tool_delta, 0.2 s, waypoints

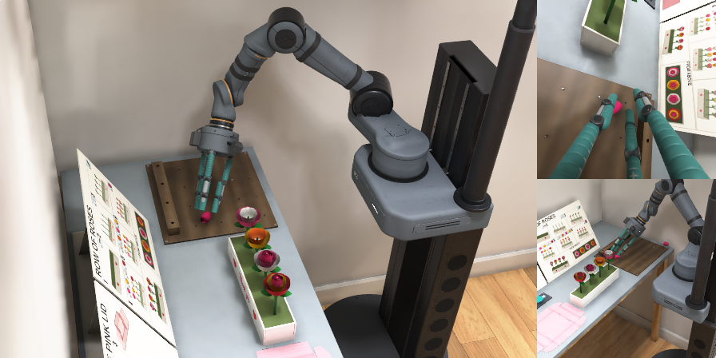R -104 1275 1444, -16 73 -66, -18 -68 -71, 37. Base. Camera 1332, 3 63 77, 100 -5 0

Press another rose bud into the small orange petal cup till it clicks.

R497506511560499500500 B500499500
